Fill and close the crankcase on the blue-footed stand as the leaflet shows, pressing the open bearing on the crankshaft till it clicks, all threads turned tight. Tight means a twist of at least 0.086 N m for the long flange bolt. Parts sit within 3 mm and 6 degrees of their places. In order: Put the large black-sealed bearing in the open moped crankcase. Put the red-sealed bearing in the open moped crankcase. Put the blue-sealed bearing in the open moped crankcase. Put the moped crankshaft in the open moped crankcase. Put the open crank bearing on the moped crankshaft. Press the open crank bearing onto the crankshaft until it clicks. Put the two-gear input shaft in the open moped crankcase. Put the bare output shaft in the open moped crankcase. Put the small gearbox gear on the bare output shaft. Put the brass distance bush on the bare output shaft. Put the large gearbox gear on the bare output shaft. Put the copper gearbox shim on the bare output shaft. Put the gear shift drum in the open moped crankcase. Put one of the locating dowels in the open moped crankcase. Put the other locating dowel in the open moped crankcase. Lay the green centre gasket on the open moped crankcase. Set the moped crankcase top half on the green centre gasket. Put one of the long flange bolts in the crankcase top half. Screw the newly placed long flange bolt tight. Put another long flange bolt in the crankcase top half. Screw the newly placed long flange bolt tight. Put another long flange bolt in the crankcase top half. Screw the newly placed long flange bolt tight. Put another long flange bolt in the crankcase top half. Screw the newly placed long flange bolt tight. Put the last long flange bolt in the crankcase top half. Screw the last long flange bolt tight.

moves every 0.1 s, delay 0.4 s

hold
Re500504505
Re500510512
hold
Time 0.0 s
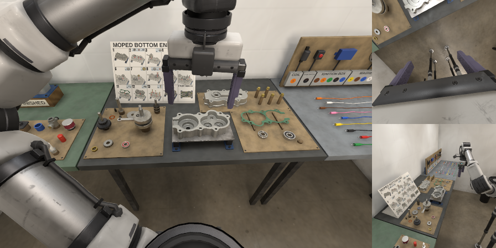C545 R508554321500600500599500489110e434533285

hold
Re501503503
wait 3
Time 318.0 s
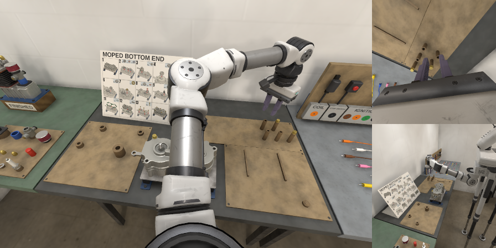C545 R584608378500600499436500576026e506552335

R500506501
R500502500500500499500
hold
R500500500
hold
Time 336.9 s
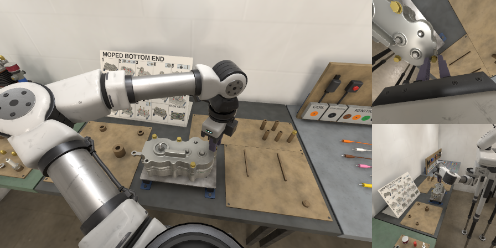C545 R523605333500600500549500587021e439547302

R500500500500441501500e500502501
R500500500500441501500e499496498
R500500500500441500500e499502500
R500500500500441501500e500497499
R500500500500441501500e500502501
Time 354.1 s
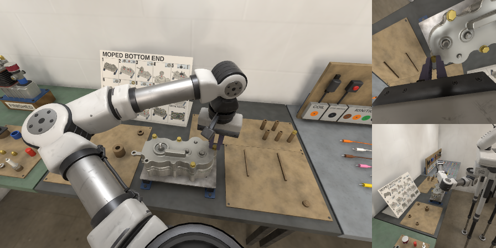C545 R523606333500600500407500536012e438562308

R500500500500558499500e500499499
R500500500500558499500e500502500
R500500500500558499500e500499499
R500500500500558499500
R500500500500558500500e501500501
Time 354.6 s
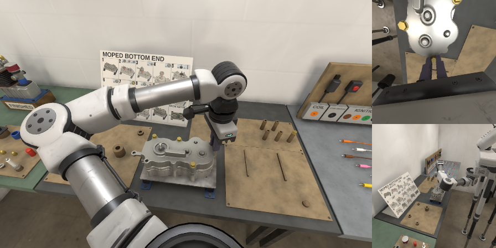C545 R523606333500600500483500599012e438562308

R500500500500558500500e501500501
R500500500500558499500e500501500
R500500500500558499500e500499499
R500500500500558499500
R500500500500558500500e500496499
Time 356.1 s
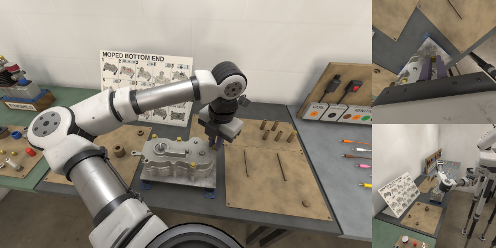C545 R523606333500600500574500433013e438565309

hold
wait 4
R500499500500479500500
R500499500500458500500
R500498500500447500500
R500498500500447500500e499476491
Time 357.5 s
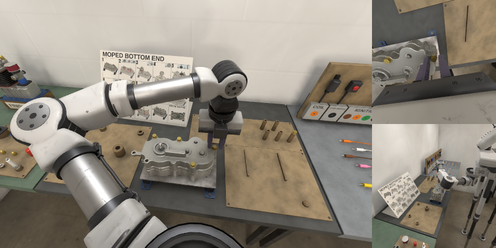C545 R524605333500600500600500501023e438557306

R502481500500481500500
R509480504500486500500e508493506
R518485507500485500500e515500517
R532494512500480500500e527499527
R543501517500475500500e538504536
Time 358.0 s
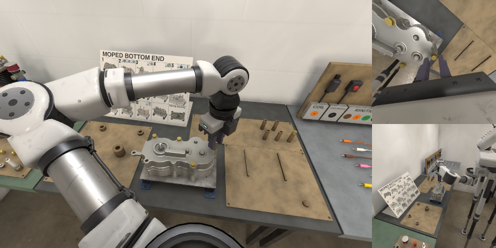C545 R524602333500600500576500565023e439547302

R550506520500472500500e545502537
R553509520500471500500e548505536
R553509520501470501500e550507533
R554510520501470500500e551505528
R554510521501470500500e552499521
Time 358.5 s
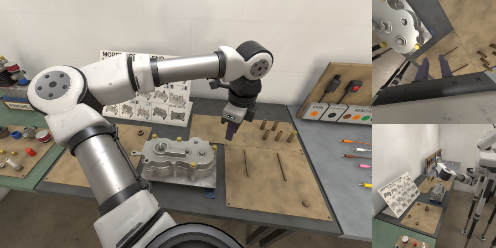C545 R538597339500600499548501588027e449545312

R553509521501469500500
R553509521501469500500
R554509521501470500500
R554509521501470500500
R554509521501470500500
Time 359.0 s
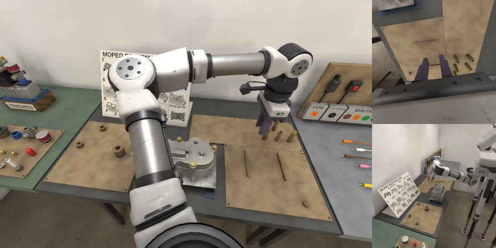C545 R566602349500600499497501600027e475547328

R553511521501470499500
R551513520501471499500
R540517516501475500500
R527520511501480500500
R513518506501488499500
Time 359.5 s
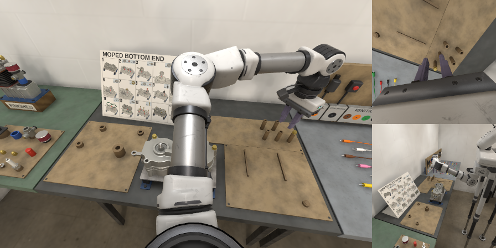C545 R593607360499600499446500584027e504548333

R504512503501494499500
R501506501
hold
hold
hold
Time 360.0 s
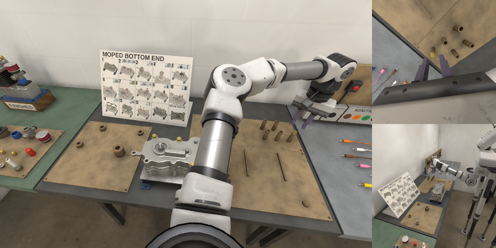C545 R608615366500600500420500560027e524554333

hold
R502506500
R504513499
R504517499
R502516500
R500512500
R500508500
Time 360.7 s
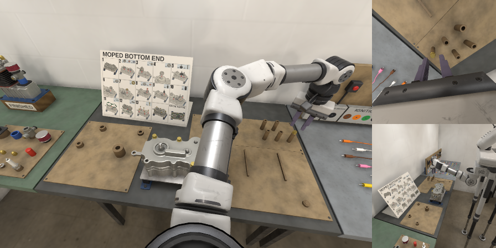C545 R609618366500600500420500560027e524555333

hold
hold
R500499500500500500473
hold
R500500500
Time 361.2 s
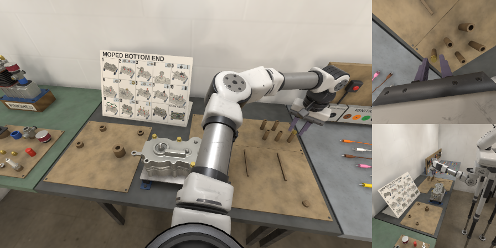C545 R610624366500600500420500560027e525559334

hold
hold
hold
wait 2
R500489500500496500500
R500478500500492500500
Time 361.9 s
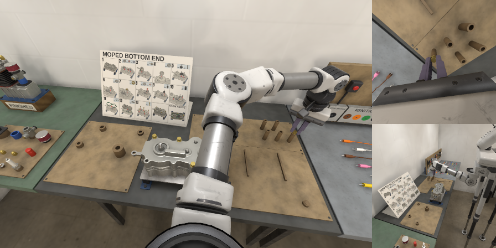C545 R610624366500600500420500560012e526559334

R500470500500489500500
R500469500500489500500
R500469501500489501500
R499469500500488501500
R493466497500486500500
R485463495500484500500
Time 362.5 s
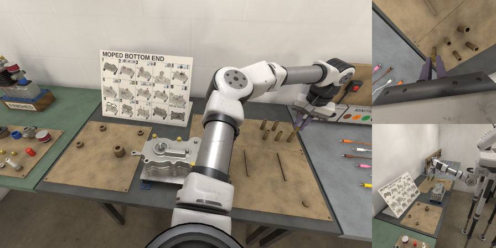C545 R610617366500600500415500552012e526555333

R472466492500482500500e471481500
R463472489500481500500e460488503
R455479487500481500500e451497505
R452484485500480500500e449497502
R450489484499480501500e448498499
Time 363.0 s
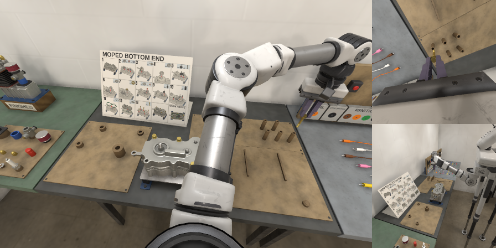C545 R607599365500600500405500531012e523546330

R450492484499480501500e449502498
R449495484499480500500e448501494
R449497484499480500500
R449497483499480500500
R449497483500480501500e451501484
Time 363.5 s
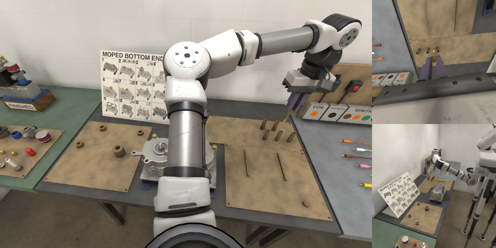C545 R585589358500600501400500496012e499542331

R449497484500480501500e452510485
R449498485499480500500e453509481
R449497484499480500500
R449497484499480500500
R449497484499480501500
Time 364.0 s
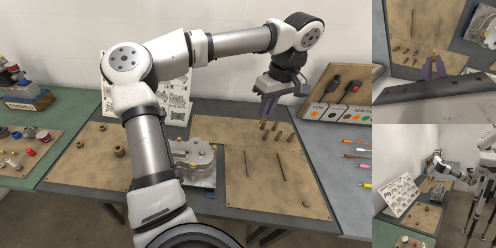C545 R559587349500600501408500461012e473541325

R449497484499480501500
R450497484500480500500e460501460
R450496484500480500500e462504458
R450497484500480500500e465505456
R450497484499480501500e469504454
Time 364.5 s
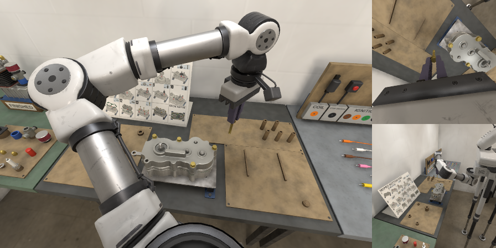C545 R533585341500600500427500432012e449542310

R450496484499480501500
R450496484500480500500e476499445
R450497485500480500500e480498444
R450499484500480500500e484503447
R452503485499481500500
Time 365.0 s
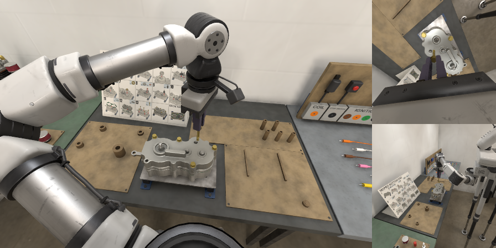C545 R507583332500600500456500410012e431543288

R456508487500482500500
R468515490500485501500
R481520494500488501500
R492518497499493501500
R497512499500497500500
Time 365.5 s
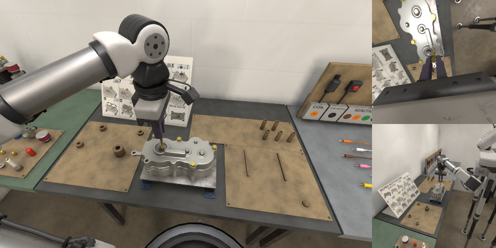C545 R481583324501600500490500400012e420545260

hold
hold
R500500501
hold
hold
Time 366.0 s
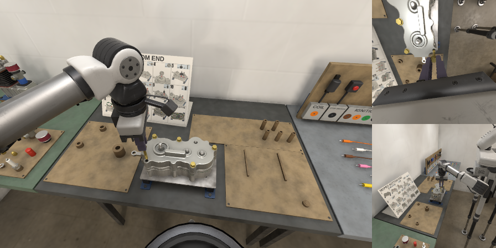C545 R472590321500600500508500400012e418549250

hold
R499503500
R498506501
R498509501
R499509500
R500506499
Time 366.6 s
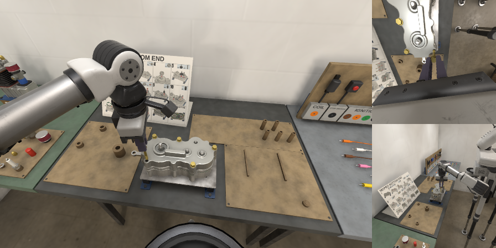C545 R472591321500600500508500400012e418549250

hold
hold
R500500500
R500501500
R500505500
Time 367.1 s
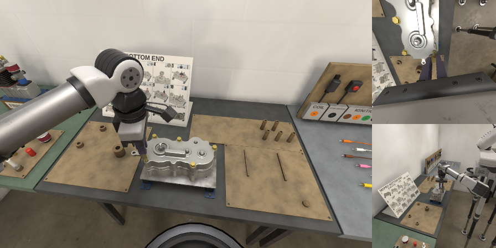C545 R471595321500600500508500400012e418551250

R500510500
R500516500e497511502
R500520500
R500519500
R500515500
R501510500
R500506500
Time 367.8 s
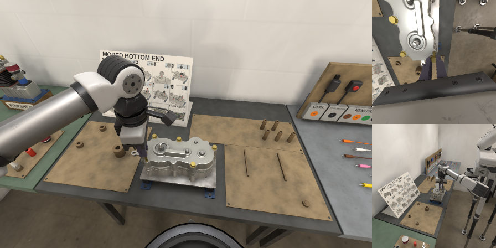C545 R471599321500600500508500400012e417553250

hold
hold
R501502501500522499500
R501502501500545499500
R501502501500557499500e497515505
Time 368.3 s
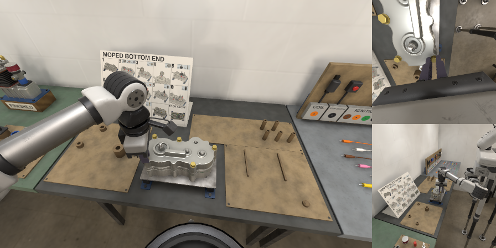C545 R471605321500600500508500400012e416557250

R501502501500557499500e499507503
R501502501500557499500e499506502
R501502501500558499500e499502500
R501502501500558499500e499502500
R501502500500558499500e500497498
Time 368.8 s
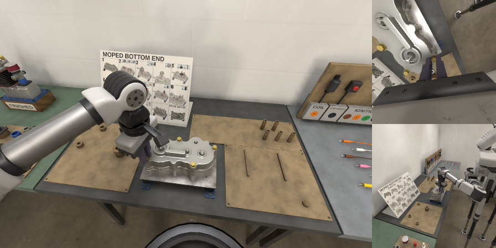C545 R471605321500600500451500413012e415561252

R501501500500558499500
R501501500500558499500e499502499
R501501500500558499500e499503500
R501501500500558499500e501494498
R501501500500557499500e500501500
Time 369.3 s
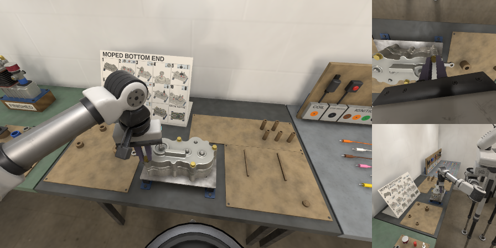C545 R471605321500600500400500495012e415561252

R500501500500557498500e500501498
R500501500500557499500e499504499
R500501500500557499500e500499499
R500501500500557499500e500501500
R500500500500557499500e499505501
